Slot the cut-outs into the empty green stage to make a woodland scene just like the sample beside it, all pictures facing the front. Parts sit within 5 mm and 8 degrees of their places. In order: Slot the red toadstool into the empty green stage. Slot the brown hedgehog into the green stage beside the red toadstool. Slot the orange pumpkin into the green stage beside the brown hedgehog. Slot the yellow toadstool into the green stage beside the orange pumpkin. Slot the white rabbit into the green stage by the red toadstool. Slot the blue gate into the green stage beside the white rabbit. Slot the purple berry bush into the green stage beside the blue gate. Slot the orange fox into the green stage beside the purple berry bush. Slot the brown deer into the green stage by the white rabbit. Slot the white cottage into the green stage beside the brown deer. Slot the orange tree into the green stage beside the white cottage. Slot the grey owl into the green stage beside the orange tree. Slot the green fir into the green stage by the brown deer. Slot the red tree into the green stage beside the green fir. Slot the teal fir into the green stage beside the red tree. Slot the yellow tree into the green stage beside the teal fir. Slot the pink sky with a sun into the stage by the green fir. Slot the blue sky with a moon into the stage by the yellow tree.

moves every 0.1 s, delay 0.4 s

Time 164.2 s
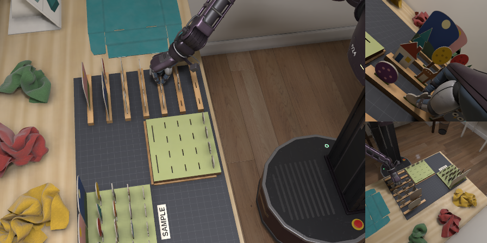C556 R482786482493600500401493485000t513532605i514544606m506537562r492534555l482532550e552713527

R512471472500502500500t501505499m500500498r500500498e498482491
R515480463500502500500e495487483
R519490455500502500500
R521498449500502500500
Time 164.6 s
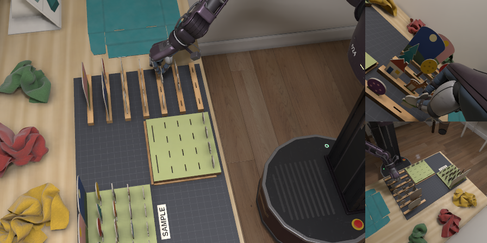C556 R482772481492600499401492486000t513531604i514542605m506537559r492534553l482533548e553705529

R523504446500502500500
R523508445500502500500e491505460
R523511446500502500500e493505458
R523512446500502500500e495508456
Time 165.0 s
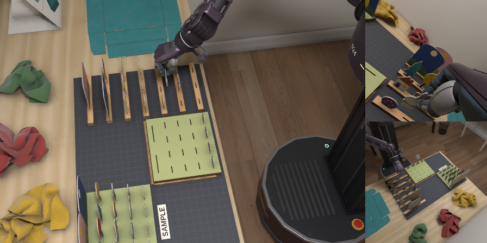C556 R487763469492600500401492489000t513531604i514543605m506537557r492534552l482533546e552699523

R523512447500502500500e497511454
R522512447500502500500e500512453
R522511447500502500500e503512451
R523512447500502500500e506514450
